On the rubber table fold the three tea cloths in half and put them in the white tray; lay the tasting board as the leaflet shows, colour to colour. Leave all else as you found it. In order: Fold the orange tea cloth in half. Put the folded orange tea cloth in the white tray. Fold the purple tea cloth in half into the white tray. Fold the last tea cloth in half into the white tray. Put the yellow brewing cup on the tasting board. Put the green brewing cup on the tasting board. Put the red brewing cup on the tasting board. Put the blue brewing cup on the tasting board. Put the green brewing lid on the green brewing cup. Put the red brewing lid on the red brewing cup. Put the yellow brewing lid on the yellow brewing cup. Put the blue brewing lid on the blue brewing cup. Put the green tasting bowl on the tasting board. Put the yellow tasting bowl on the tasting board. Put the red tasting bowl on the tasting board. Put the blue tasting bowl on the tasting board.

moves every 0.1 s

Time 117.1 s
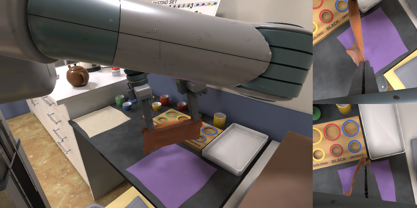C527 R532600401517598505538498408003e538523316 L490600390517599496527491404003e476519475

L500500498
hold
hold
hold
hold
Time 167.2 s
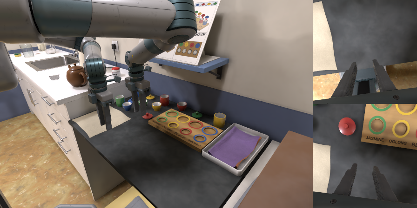C527 R473615446500600500569500428042e509509380 L437616420499600499568500427042e402533495

hold
hold
hold
hold
hold
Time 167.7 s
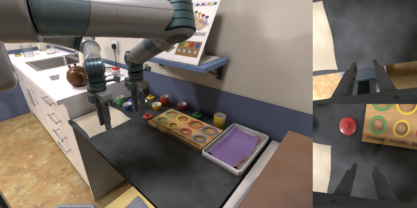C527 R473615446500600500569500428042e509509380 L437616420499600499568500427042e402533495

hold
R492501508 L492501507
R485504516 L485504515
R474508528 L475507525
R466510537 L467509533
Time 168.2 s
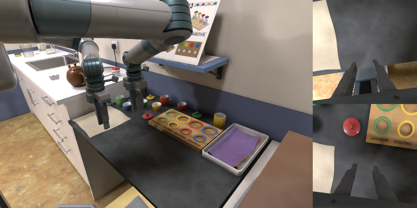C527 R469616450500600500569500427042e506510384 L433617423499600500568500427042e398534499

R461511542500501500500 L462510538e461500533
R460511544 L460511539e457498535
R460511544 L460511539500501500500
R460512544e464514546 L461511539
R460512544501501499500e461515545 L461512539
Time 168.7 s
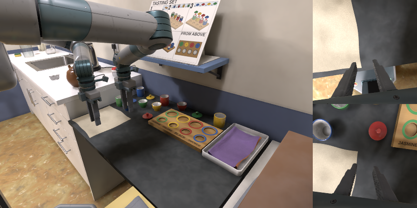C527 R453621467500600499568500427042e494517403 L418622439500600499568499426042e381534512

R460512545 L461512539
R459512544 L460511539501500500500
R460512544 L461511538e448494524
R462510541 L463510537e450492521
R466510537501501500500 L467510533500501500500e453491518
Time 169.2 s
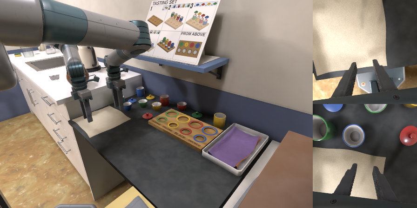C527 R437627486500600499568499426042e476524419 L402627455500600500568500426042e359532523

R473507530 L473507527e462492513
R480505521 L481505519
R489502512 L488502510
hold
R498500501 L498500500501500500500
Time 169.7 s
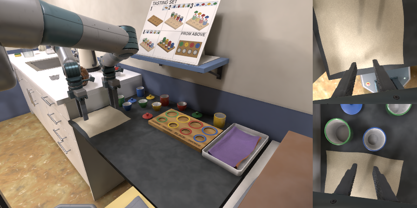C527 R430629494500600499567499426042e466527426 L395629463500600499567499426042e348530526

hold
hold
L500499499
hold
R500499498
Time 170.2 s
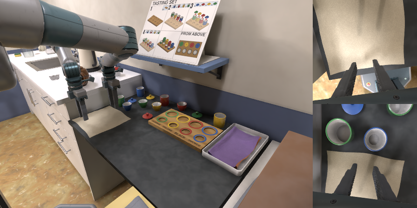C527 R429629495500600500567500426042e466527426 L394629463500600500567500426042e348530526

R501499497 L502499499
hold
hold
hold
hold
R500506498 L500507498
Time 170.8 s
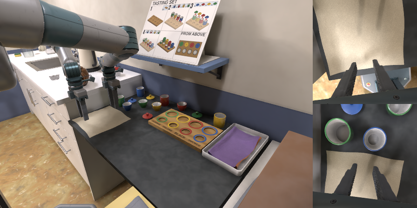C527 R430629494500600500567500426042e466527426 L395629463500600500567500426042e348530526

R501514498 L500515498
R501522498 L500522498
R502524499 L499524498
R501523499 L499523498
R501520499 L499520498e503509496
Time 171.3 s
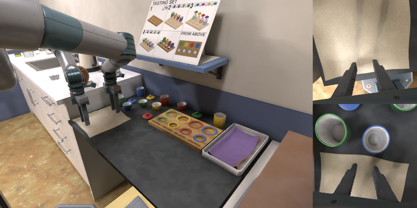C527 R430638494500600500567500426042e464533425 L395638463500600500567500426042e348536525

R501514499 L500515498e503506497
R501510499 L500510499e503503498
Le500502499
L500502499
hold
